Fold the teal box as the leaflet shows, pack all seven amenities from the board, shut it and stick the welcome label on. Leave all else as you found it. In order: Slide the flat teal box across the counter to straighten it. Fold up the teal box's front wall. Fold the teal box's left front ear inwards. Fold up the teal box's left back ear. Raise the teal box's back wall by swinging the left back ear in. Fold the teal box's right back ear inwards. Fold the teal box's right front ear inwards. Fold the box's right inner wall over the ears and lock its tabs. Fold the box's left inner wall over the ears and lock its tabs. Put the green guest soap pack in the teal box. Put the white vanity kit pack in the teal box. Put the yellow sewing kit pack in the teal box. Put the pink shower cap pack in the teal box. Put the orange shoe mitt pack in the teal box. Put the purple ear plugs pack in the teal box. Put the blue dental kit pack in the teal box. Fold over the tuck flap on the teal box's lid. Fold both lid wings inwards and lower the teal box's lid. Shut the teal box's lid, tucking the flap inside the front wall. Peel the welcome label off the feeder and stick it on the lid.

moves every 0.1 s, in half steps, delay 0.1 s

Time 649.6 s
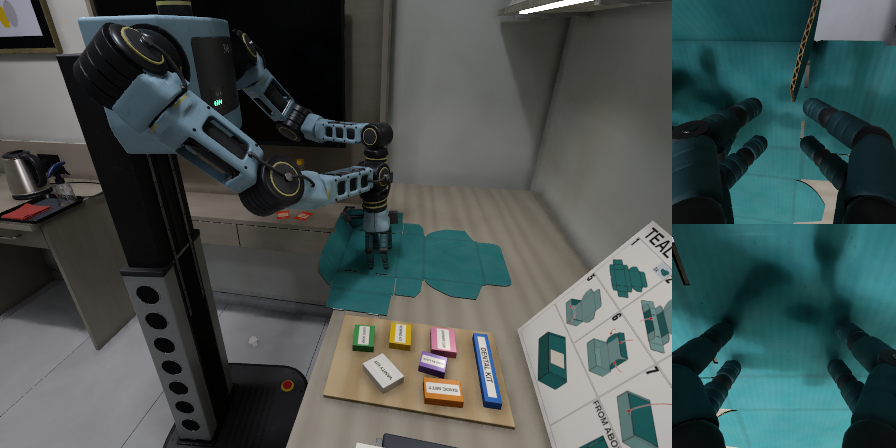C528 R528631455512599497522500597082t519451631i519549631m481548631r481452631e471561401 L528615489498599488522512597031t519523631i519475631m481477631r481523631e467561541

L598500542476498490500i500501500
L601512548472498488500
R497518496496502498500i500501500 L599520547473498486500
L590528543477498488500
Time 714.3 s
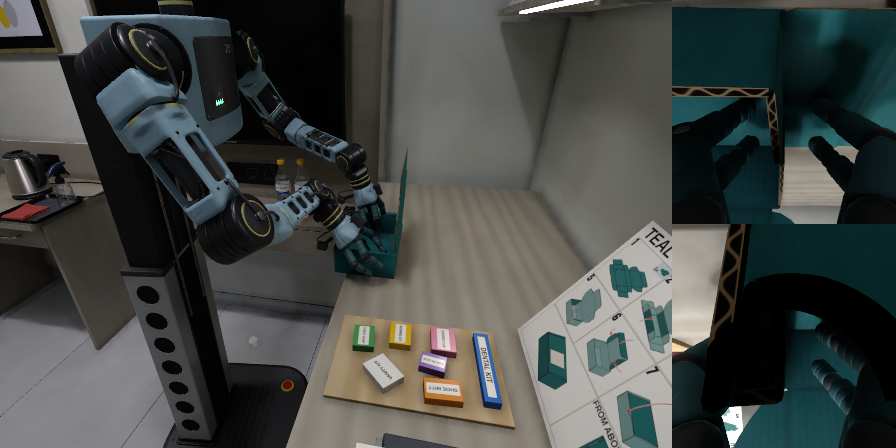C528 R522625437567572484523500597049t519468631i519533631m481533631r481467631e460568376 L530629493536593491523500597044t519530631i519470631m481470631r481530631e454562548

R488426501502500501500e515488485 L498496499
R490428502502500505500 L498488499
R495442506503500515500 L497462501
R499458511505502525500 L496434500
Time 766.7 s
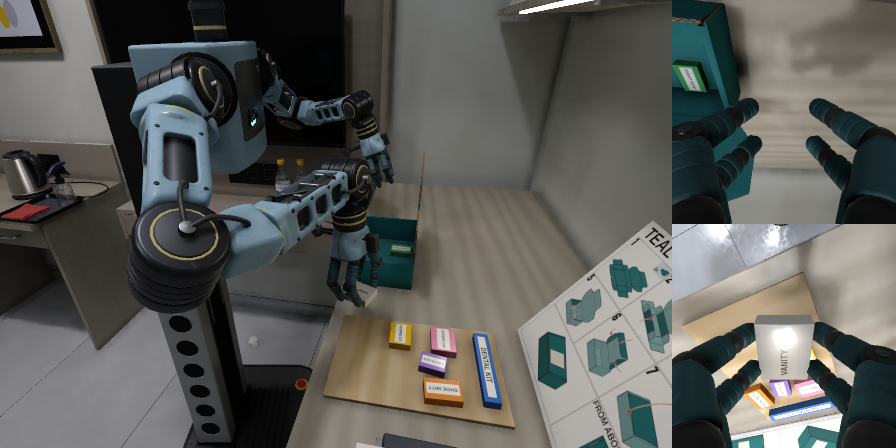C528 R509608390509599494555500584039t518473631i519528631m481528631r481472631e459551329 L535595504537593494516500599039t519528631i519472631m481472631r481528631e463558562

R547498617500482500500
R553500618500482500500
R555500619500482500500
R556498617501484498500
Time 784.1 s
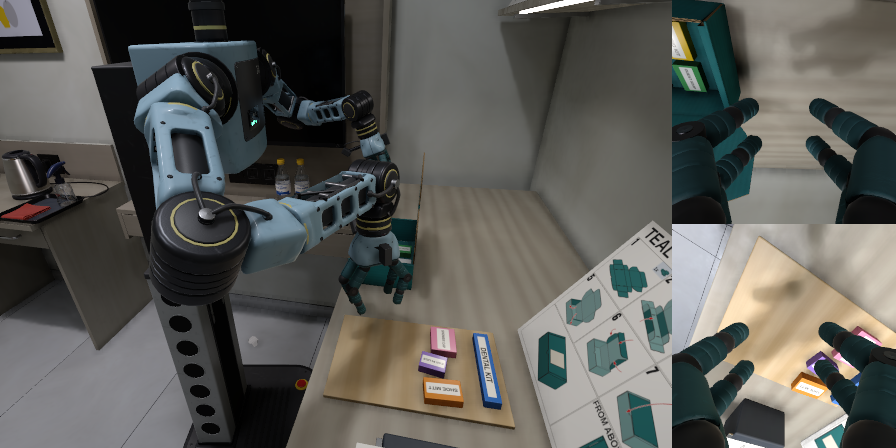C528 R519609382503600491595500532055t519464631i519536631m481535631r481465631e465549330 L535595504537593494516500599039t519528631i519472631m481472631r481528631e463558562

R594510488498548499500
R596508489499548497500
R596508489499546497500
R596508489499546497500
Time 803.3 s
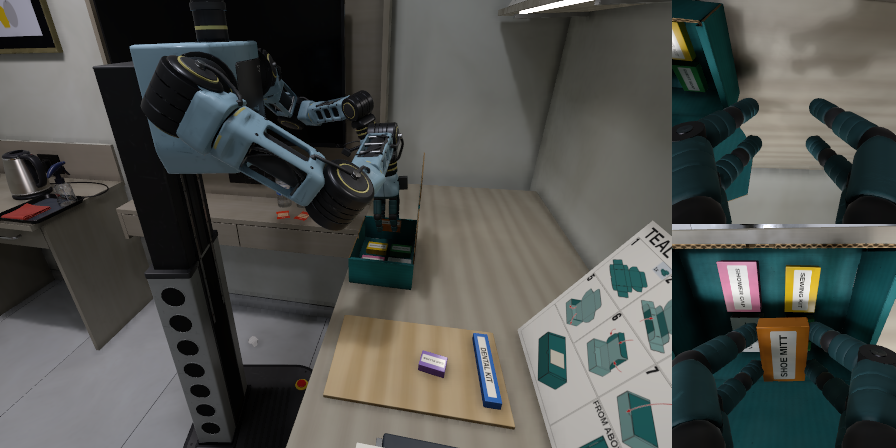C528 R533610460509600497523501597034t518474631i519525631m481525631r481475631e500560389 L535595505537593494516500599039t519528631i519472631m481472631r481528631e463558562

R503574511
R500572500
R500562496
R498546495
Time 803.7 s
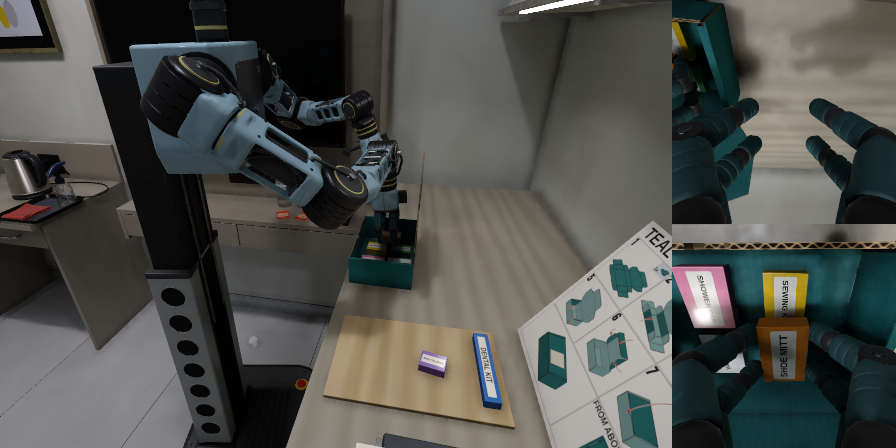C528 R534622463510599497523500597034t518474631i519525631m481525631r481475631e498563394 L535595504537593494516500599039t519528631i519472631m481472631r481528631e463558562

R498524495500502500500
hold
hold
hold
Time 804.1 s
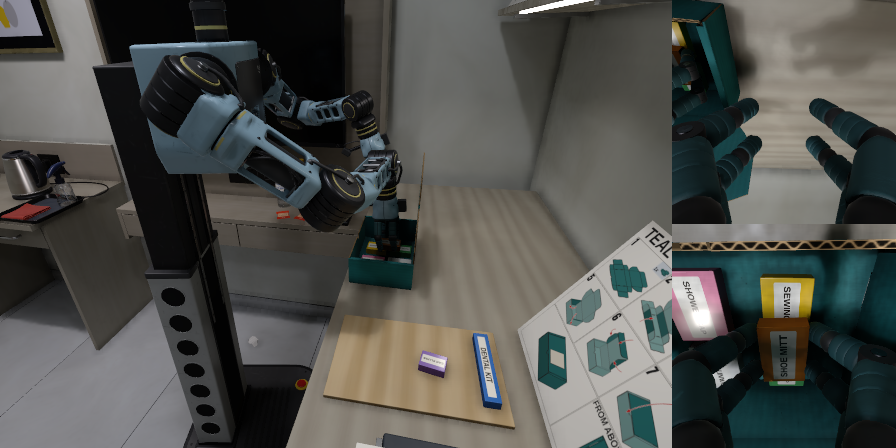C528 R534626463510599497524500597034t518474631i519525631m481525631r481475631e497564395 L535595504537593494516500599039t519528631i519472631m481472631r481528631e463558562

hold
hold
Re504494497
R497498496
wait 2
R497500496
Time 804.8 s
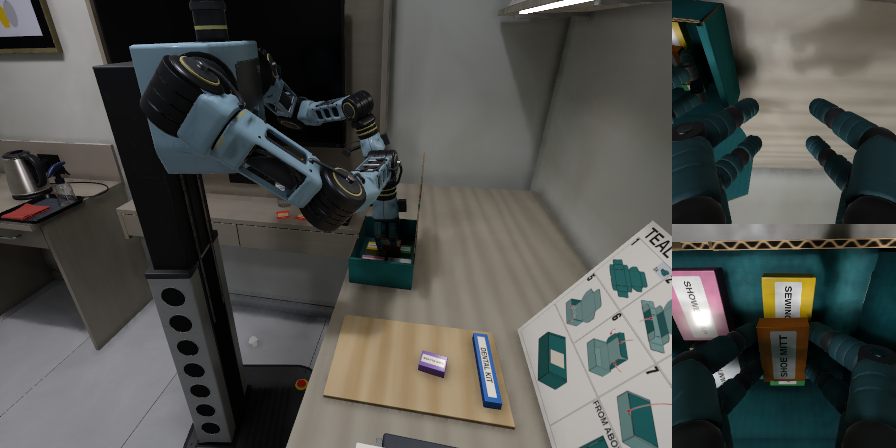C528 R534626462510599497524500597034t518474631i519525631m481525631r481475631e498564394 L535595504537593494516500599039t519528631i519472631m481472631r481528631e463558562

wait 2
Rt500506499i500488497m500487497r500512497
R498498499t500502500i500496499m500496499r500504499
Rt500499500i500501500m500501500r500499500
Rt500497500i500503500m500503500r500497500
Rt500495500i500505500m500505500r500495500
Rt500493500i500508500m500508500r500493500
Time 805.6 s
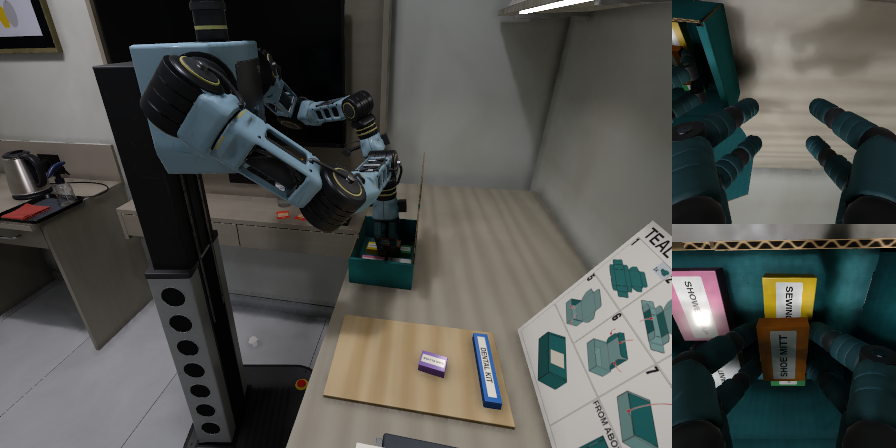C528 R534626462510599497524500597038t518472631i519527631m481527631r481473631e497564394 L535595504537593494516500599039t519528631i519472631m481472631r481528631e463558562

Rt500495500i500506500m500506500
Rr500497500
Rm500501500
R499496497
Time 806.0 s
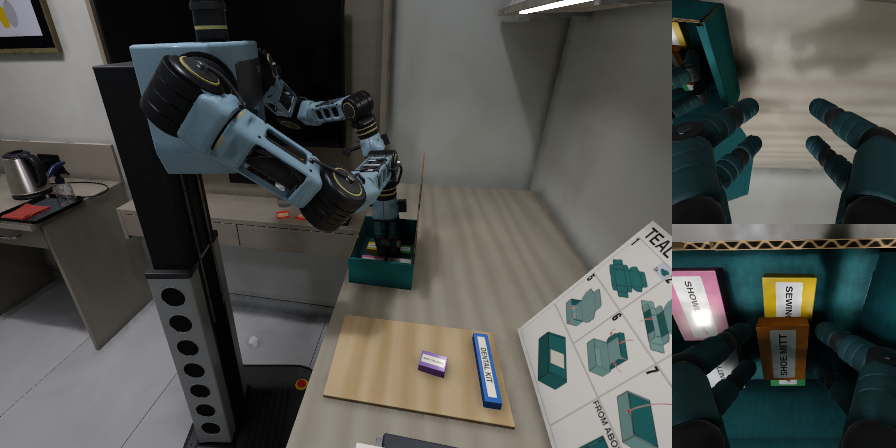C528 R534626462510599497524500597051t518466631i519533631m481533631r481467631e497564394 L535595504537593494516500599039t519528631i519472631m481472631r481528631e463558562

R497488496
R497458496
R497428496
R496410487500502500500
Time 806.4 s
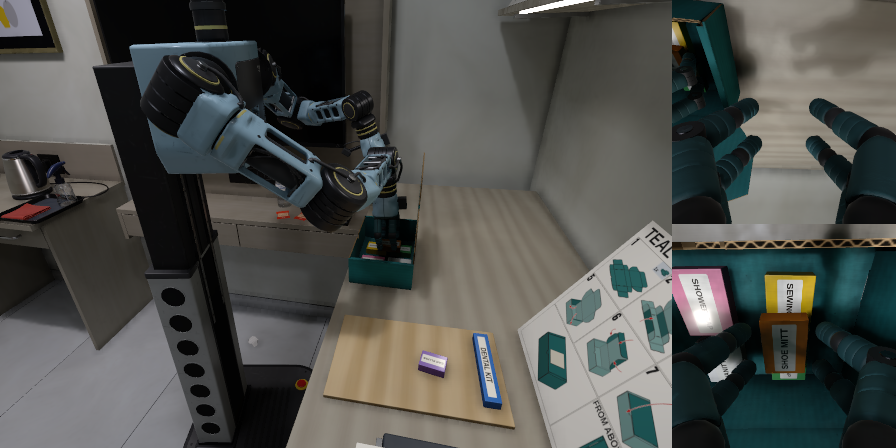C528 R534623462510599497524500597051t518466631i519533631m481533631r481467631e498563393 L535595504537593494516501599039t519528631i519472631m481472631r481528631e463558562

R492412471500504500500
R482434439500504500500
R474458407500504500500
R467480381500504500500
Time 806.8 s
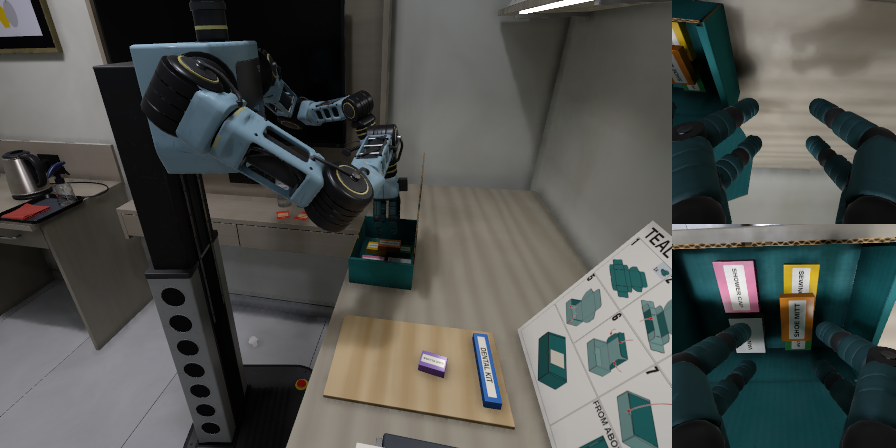C528 R532609456510599498525500597051t518466631i519533631m481533631r481467631e500560388 L535595505537593494516501599039t519528631i519472631m481472631r481528631e463558563

R463492368499506502500
R461496362e460494373
R462498361499506502500
R465498360
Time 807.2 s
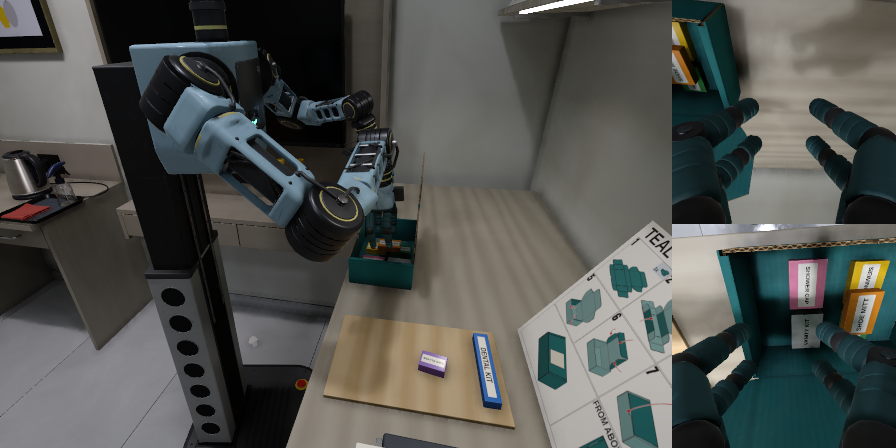C528 R526607435511599498528499596051t518466631i519533631m481533631r481467631e495561367 L535595504537593494516501599039t519528631i519472631m481472631r481528631e463558563

R470500363497506501500
R483500365
R494504368496506503500
R511506370499506502500
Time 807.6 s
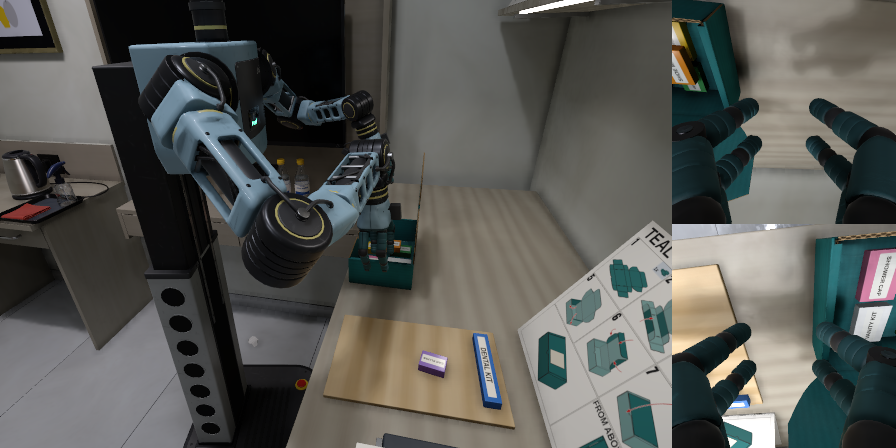C528 R522607412511599497530499595051t518466631i519533631m481533631r481467631e484557347 L535595504537593494516501599039t519528631i519472631m481472631r481528631e463558563

R527508374499506502500
R542510377500506500500
R553510381498506499500
R558512384498506499500
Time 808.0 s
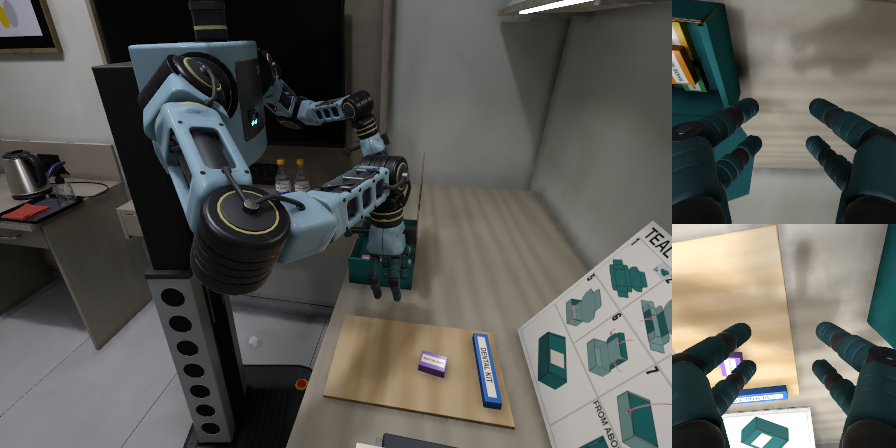C528 R527609391510599497534499594051t518466631i519533631m481533631r481467631e474549334 L535595504537593494516500599039t519528631i519472631m481472631r481528631e463558563

R560512385498506499500
R563512384498508499500
R559512391
R541508422
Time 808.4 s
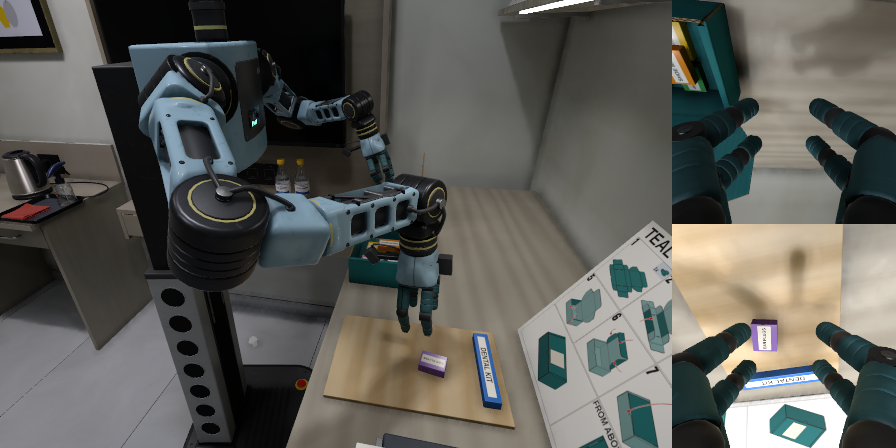C528 R537611371509599497537500593051t518466631i519533631m481533631r481467631e470544330 L535595504537593494516500599039t519528631i519472631m481472631r481528631e463558563

R519502460500502500500
R504500488
hold
hold
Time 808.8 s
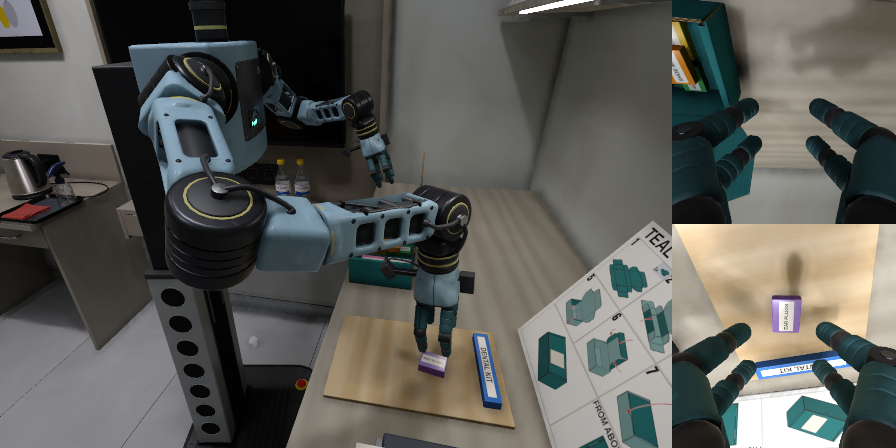C528 R541612363509600497538500592051t518466631i519533631m481533631r481467631e470543329 L535595504537593494516500599039t519528631i519472631m481472631r481528631e463558563

hold
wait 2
R498498504
hold
R498498504
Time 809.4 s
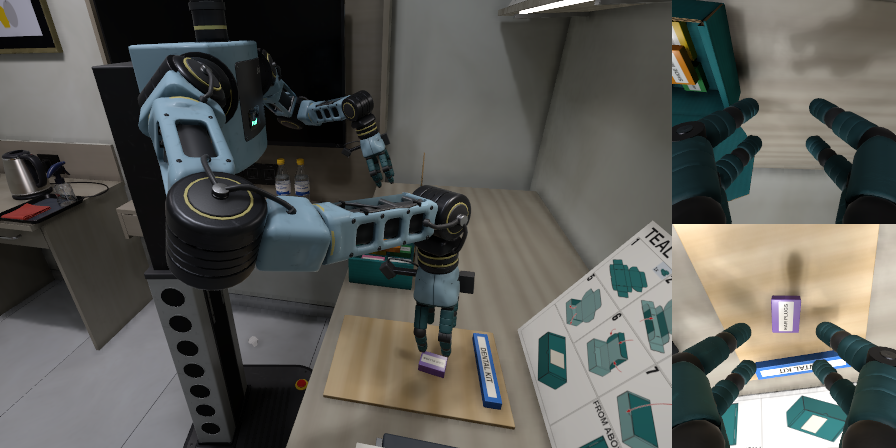C528 R541612363509600496538500592051t518466631i519533631m481533631r481467631e470544330 L535595504537593494516500599039t519528631i519472631m481472631r481528631e463558563

hold
R497500501
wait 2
R497520501498502499500t500502500i500497500m500497500r500503500
R499542502t500506500i500491499m500491499r500509499
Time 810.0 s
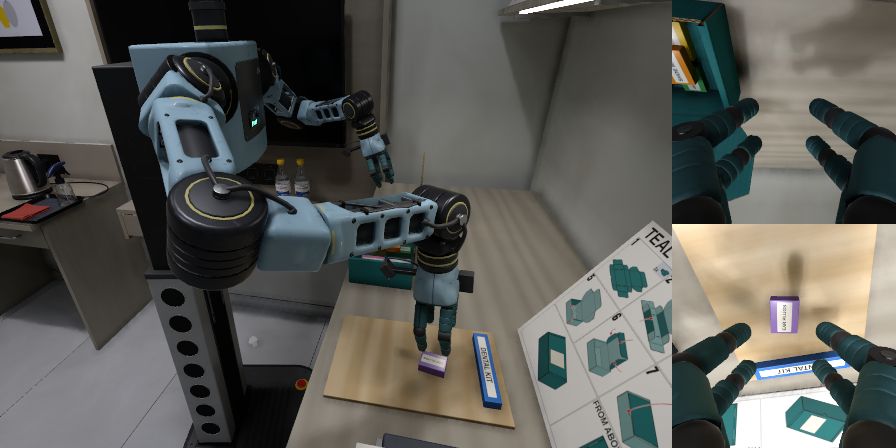C528 R541612364509600496538500592051t518466631i519533631m481533631r481467631e470544330 L535595504537593494516500599039t519528631i519472631m481472631r481528631e463558563

R499560502500504500500t500502500i500497500m500497500r500503500
R501560503t500506499i500491498m500491498r500509498
R499554502t500499500i500503500m500503500r500497500e508516511
R497546501
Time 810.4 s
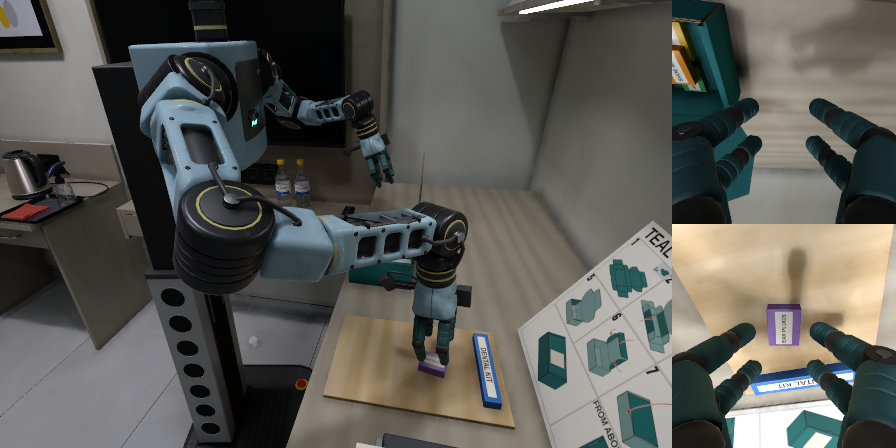C528 R542620364509600496540500592042t518470631i519528631m481528631r481472630e471547332 L535595504537593494516500599039t519528631i519472631m481472631r481528631e463558563

R497538501i500505501m500505501r500495501
R497534501
R497522501
hold
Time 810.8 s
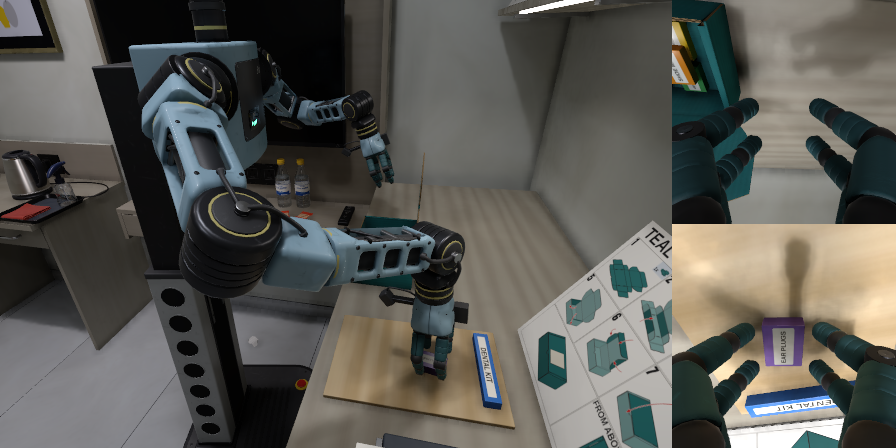C528 R541628364509600496540500592045t518469631i519531631m481531631r481469631e472549333 L535595504537593494516500599039t519528631i519472631m481472631r481528631e463558563

hold
hold
Rt500505500i500495500m500495500r500505500
hold
Rt500505500i500495500m500495500r500505500
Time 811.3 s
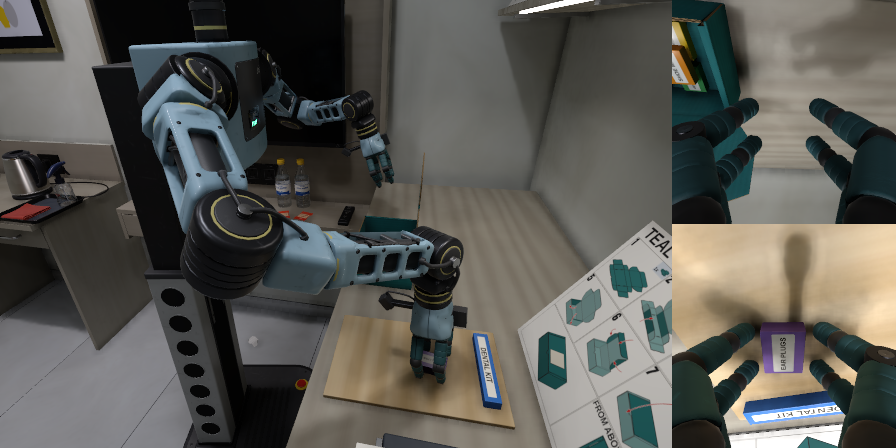C528 R541629364509599496540500592044t518470631i519531631m481530631r481470631e472550333 L535595504537593494516500599039t519528631i519472631m481472631r481528631e463558563

Rt500505500i500495500m500495500r500505500
Rt500505500i500495500m500495500r500505500
Rt500505500i500495500m500495500r500505500
Rt500501500i500498500m500498500r500501500
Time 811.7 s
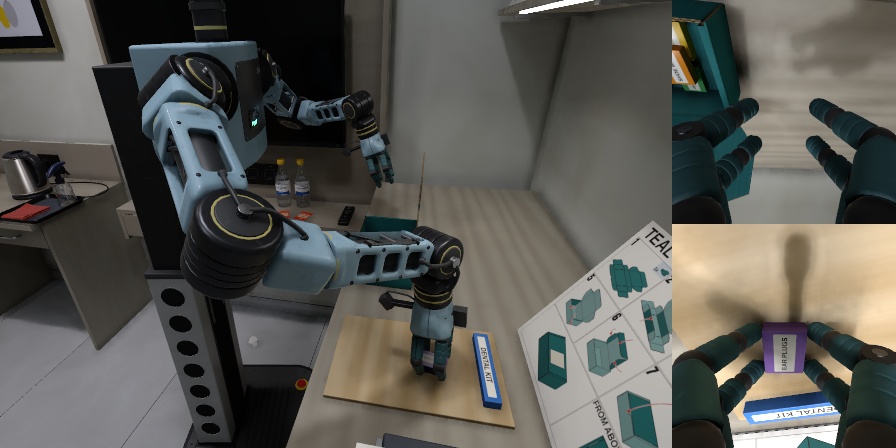C528 R541629364509600496540500592033t518476631i519526631m481525631r481475631e472550333 L535595504537593494516500599039t519528631i519472631m481472631r481528631e463558563

Rt500504499i500491498m500492498r500507498
Rt500508497i500485495m500486495r500514495
Rt500510496i500482494m500483494r500517494
Rt500510497r500516495
Ri500484495
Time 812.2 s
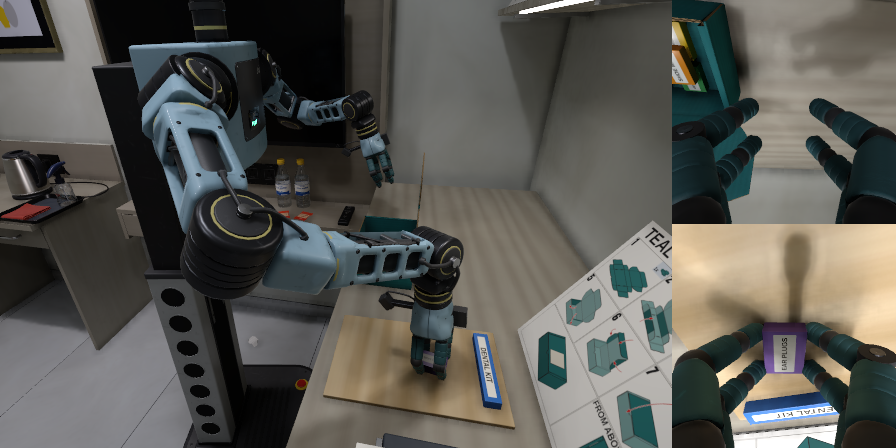C528 R541629364509600496540500592029t518478630i519524631m481523631r481477631e472550333 L535595504537593494516500599039t519528631i519472631m481472631r481528631e463558563

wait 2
R499494502
R499470502
R496442507
R484428526
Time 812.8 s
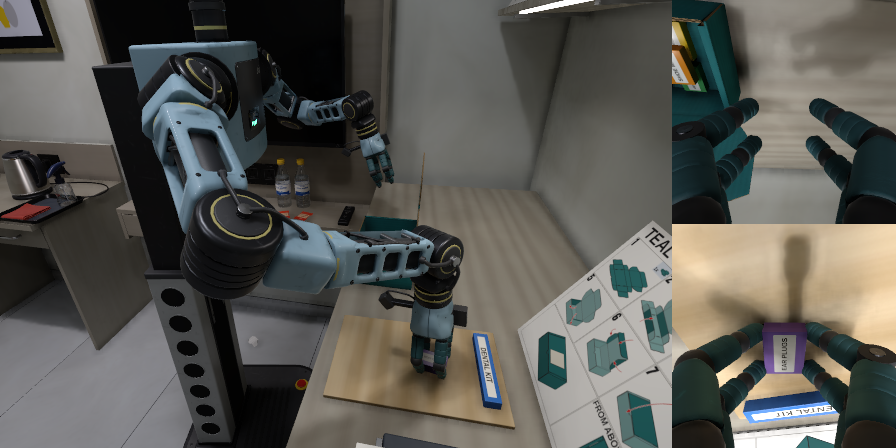C528 R541628364509600496540500592029t518478630i519523631m481523631r481477631e472549333 L535595504537593494516500599039t519528631i519472631m481472631r481528631e463558563

R471430548500496500500
R453444577500494500500
R441456600500492500500
R433464616500492500500
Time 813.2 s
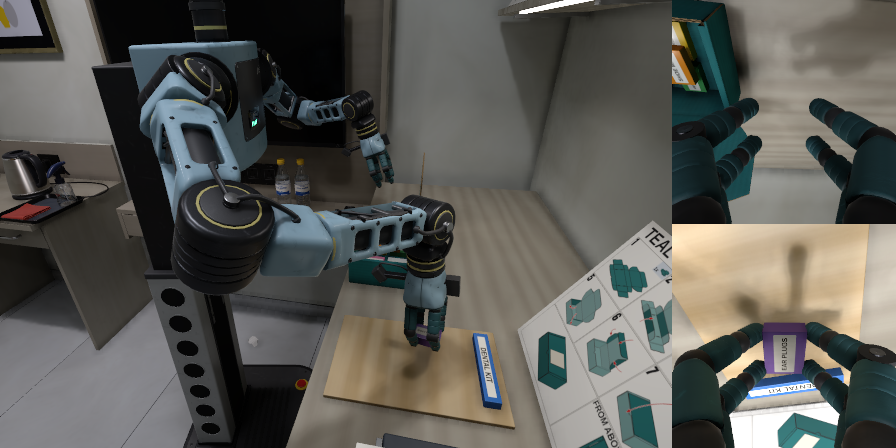C528 R538617371510599496539500592029t518478630i519523631m481523631r481477631e470546331 L535595504537593494516500599039t519528631i519472631m481472631r481528631e463558563

R430466621499492502500
R433468623499492502500
R442472623502492501500
R457476624502492501500e554538560
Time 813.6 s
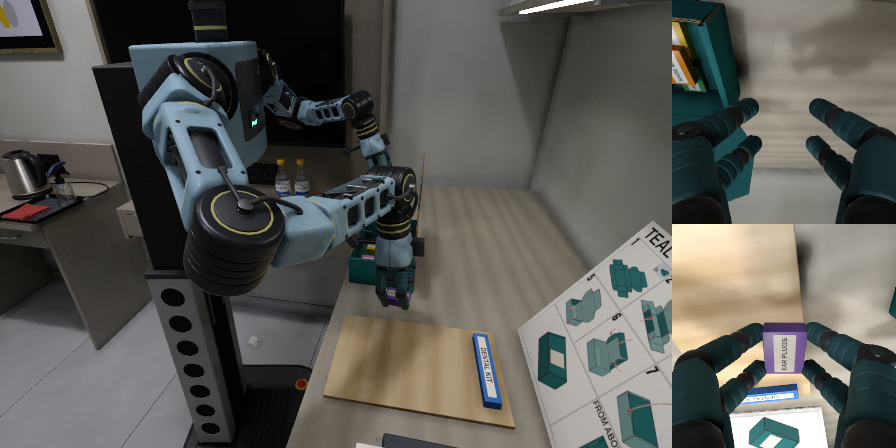C528 R527611391510599496534500594029t518478630i519523631m481523631r481477631e473549334 L535595504537593494516500599039t519528631i519472631m481472631r481528631e463558562

R473482626502494501500e563538574
R492486627500494500500
R508492626500494500500
R521496628500492500500
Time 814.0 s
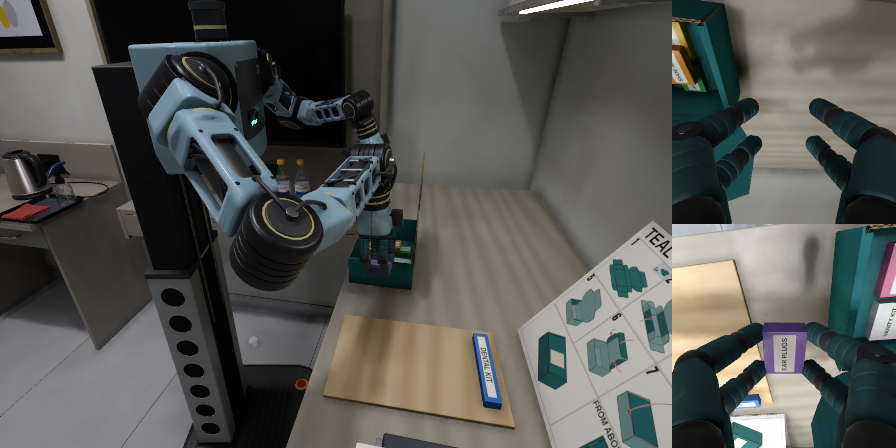C528 R522608412510599497531500595029t518478630i519523631m481523631r481477631e483556345 L535595504537593494516500599039t519528631i519472631m481472631r481528631e463558562

R529498626
R531506622503494499500
R530514611503494499500
R523536582503494499500
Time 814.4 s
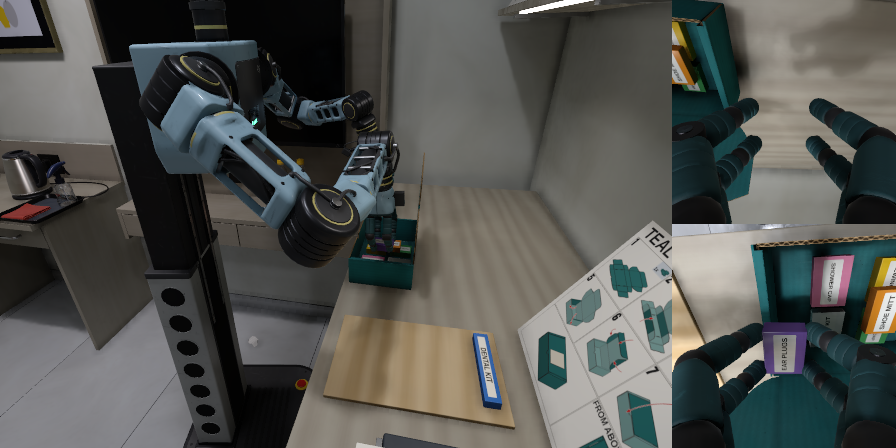C528 R527608434509599496527501596029t518478630i519523631m481523631r481477631e494561364 L535595504537593494516500599039t519528631i519472631m481472631r481528631e463557562

R513556552501494498500
R506572523
R501574507
R498568499503498499500
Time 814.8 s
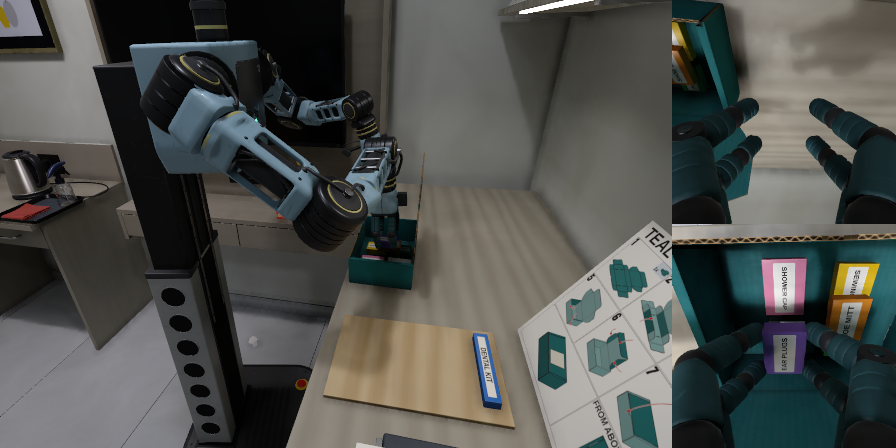C528 R530616445509599496524501597029t518478630i519523631m481523631r481477631e497563376 L535595504537593494516500599039t519528631i519472631m481472631r481528631e463557563

R497556496
R497536496
hold
R497504496501500498500
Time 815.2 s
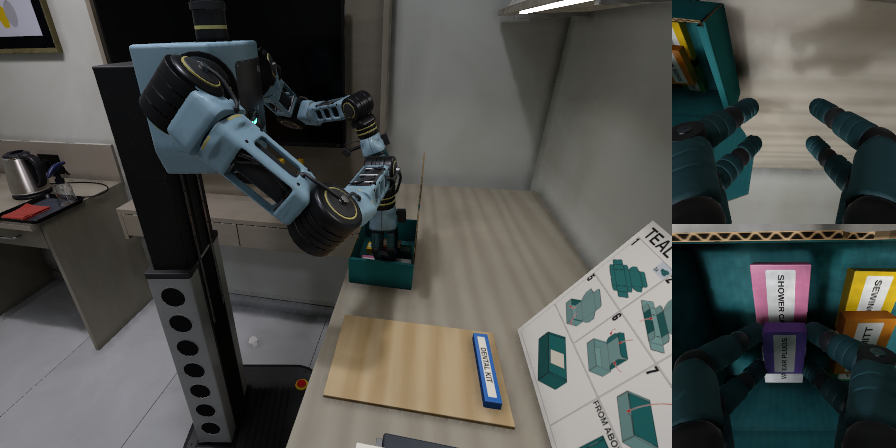C528 R530626446509600497524500597029t518478630i519523631m481523631r481477631e495566377 L535595504537593494516500599039t519528631i519472631m481472631r481528631e463557563

hold
hold
hold
hold
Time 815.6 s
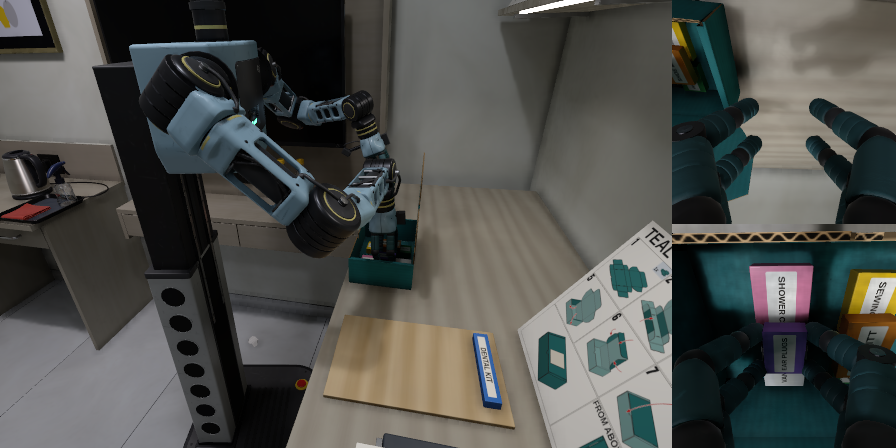C528 R530626445510599497524500597029t518478630i519523631m481523631r481477631e494566377 L535595504537593494516500599039t519528631i519472631m481472631r481528631e463557563

hold
R499498497
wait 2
Rt500505499i500492498m500492498r500508498
Rt500499500i500499500m500499500r500499500
Rt500498500i500502500m500502500r500498500
Rt500496500i500504500m500504500r500496500
Rt500493500i500507500m500507500r500494500
Rt500493500i500507500m500507500r500494500
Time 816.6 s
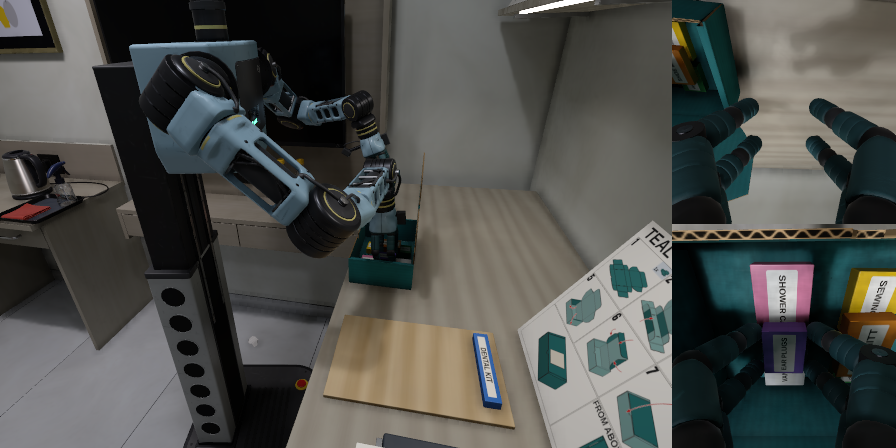C528 R530626445510599497524500597036t518474631i519526631m481526631r481474631e494566377 L535595504537593494516500599039t519528631i519472631m481472631r481528631e463557563

Ri500504500m500505500
Rt500498500m500502500
R499498497
R499496497
R499478497500504500500
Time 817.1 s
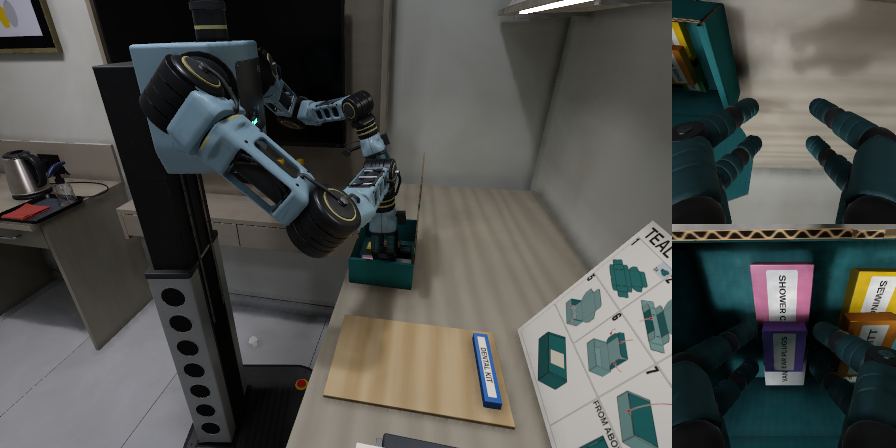C528 R530626445510599497524500597046t518469631i519531631m481531631r481469631e494566377 L535595504537593494516500599039t519528631i519472631m481472631r481528631e463557563

R496448498502512501500
R497422494502520501500
R494410486502528501500
R487420464502532501500
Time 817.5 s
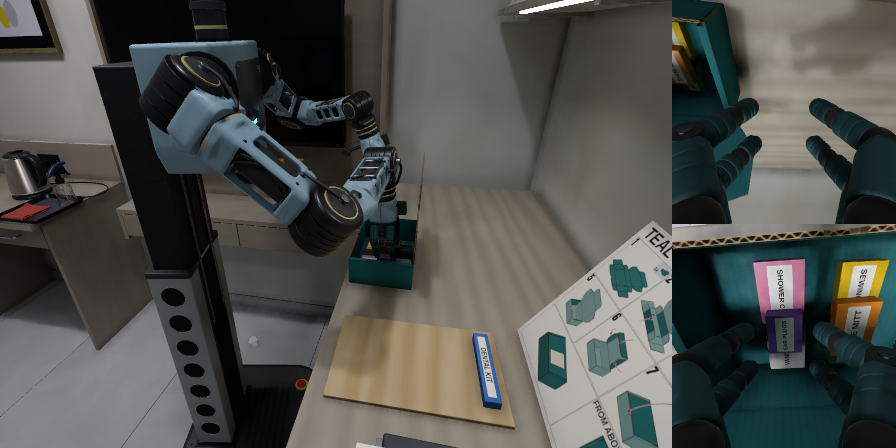C528 R530618445510600498531499595046t518469631i519531631m481531631r481469631e495565376 L535595504537593494516501599039t519528631i519472631m481472631r481528631e463557563

R479442437501538503500
R469466412501542503500e475496424
R463482393503546504500
R458492381503548504500
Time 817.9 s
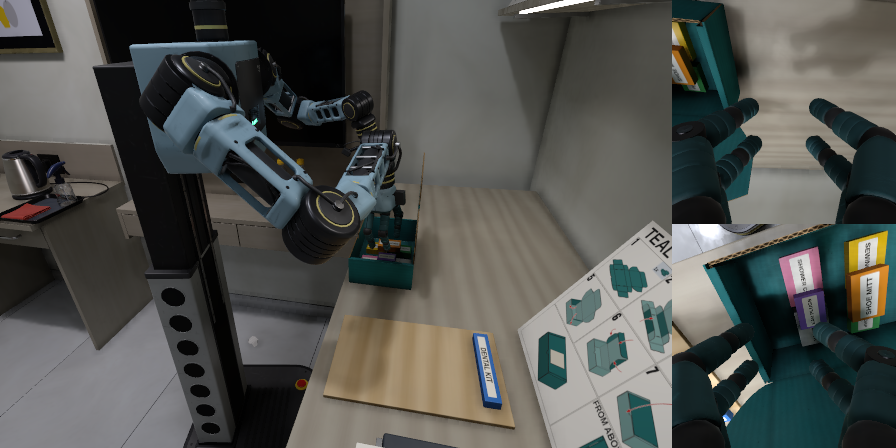C528 R527608435509600497551498586046t518469631i519531631m481531631r481469631e494563368 L535595504537593494516501599039t519528631i519472631m481472631r481528631e463557563

R458496377503548504500
R465498378501548503500
R473500382501548503500
R491500387501548503500
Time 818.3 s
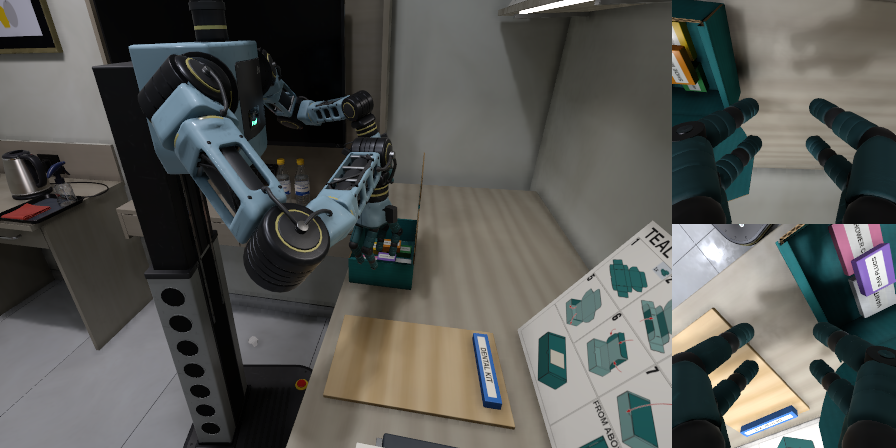C528 R520607414507600497572497569046t518469631i519531631m481531631r481469631e483562351 L535595504537593494516501599039t519528631i519472631m481472631r481528631e463557563

R511502393503546504500
R534504400501546503500
R555508407501546503500
R575508413501546503500
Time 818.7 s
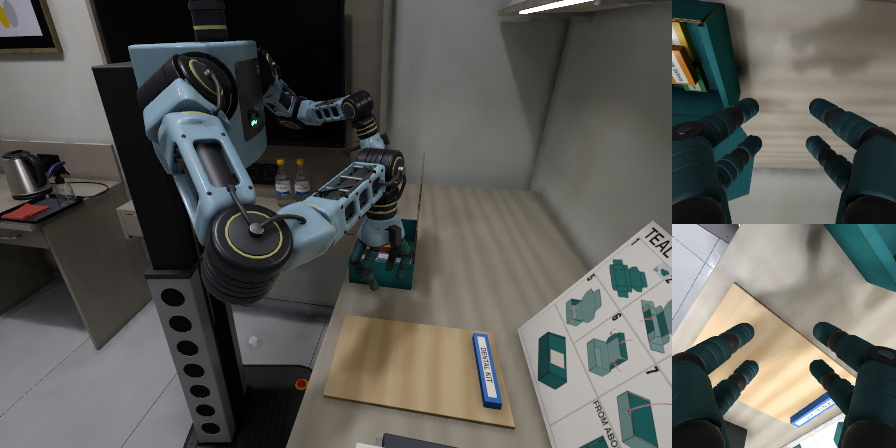C528 R523608397504600497589498546046t518469631i519531631m481531631r481469631e474557339 L535595504537593494516500599039t519528631i519472631m481472631r481528631e463558563

R588508418502546501500
R596508419502546501500
R600510421502546501500
R600510421502546501500
